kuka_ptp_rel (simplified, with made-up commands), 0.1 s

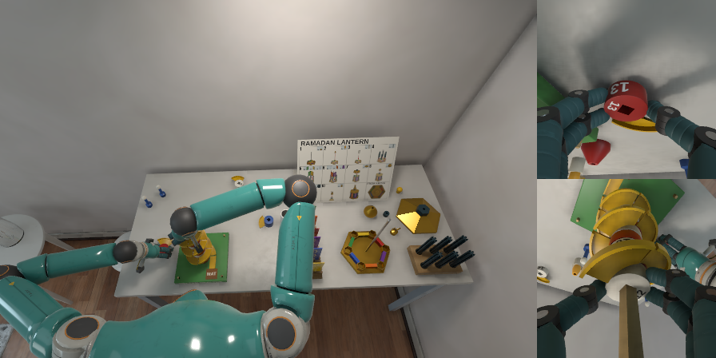R joints 124 43 -75 123 87 -78 -14, 383 53 263, 31 22 -92, -56 83 1, 36, tips 0 -27 145, 12 26 146, -12 26 147. L joints 69 80 -76 131 -134 55 149, 428 221 22, 38 -17 -91, 40 92 -1, 35, tips 0 27 145, 12 -26 147, -12 -24 146. Torso joints 435. Base. Camera -16 -199 1112, 57 -2 -82, -6 -100 -1

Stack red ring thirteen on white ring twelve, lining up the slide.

R: GRIP(22.4)
R: SET_thumb({thumb_x 0.0, thumb_y -8.1, thumb_z 2.0})
R: SET_index({index_x 0.0, index_y 6.0, index_z 1.0})
R: SET_middle({middle_x 0.0, middle_y 6.0, middle_z 1.0})
L: PTP_REL {A1 1.50, A2 1.44, A3 1.31, A4 1.49, A5 2.96, A6 1.12, A7 -0.71}
L: GRIP(20.2)
L: SET_thumb({thumb_x 0.0, thumb_y 2.3, thumb_z 1.0})
L: SET_index({index_x 0.0, index_y -1.9, index_z 1.0})
L: SET_middle({middle_x 0.0, middle_y -1.9, middle_z 0.9})
